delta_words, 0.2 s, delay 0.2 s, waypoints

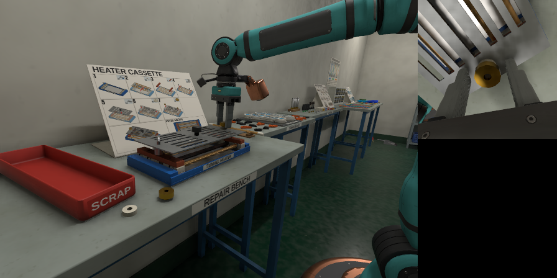R 56 124 706, 0 100 0, -47 0 88, 44. Camera 217, 1 25 97, 100 -3 0

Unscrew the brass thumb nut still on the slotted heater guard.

R down 1 ccw 1 close 40
